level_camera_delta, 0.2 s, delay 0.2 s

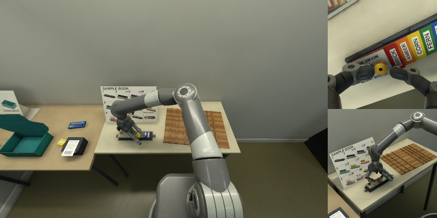R -260 840 486, -2 100 2, 87 2 -49, 24, tips 0 -25 158, 30 124 157, 0 22 160, -30 124 158. Base. Camera 896, 0 76 65, 100 0 0

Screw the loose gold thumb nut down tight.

R499500501500405500500t500500500i500500500m500500500r500500500 B500500500
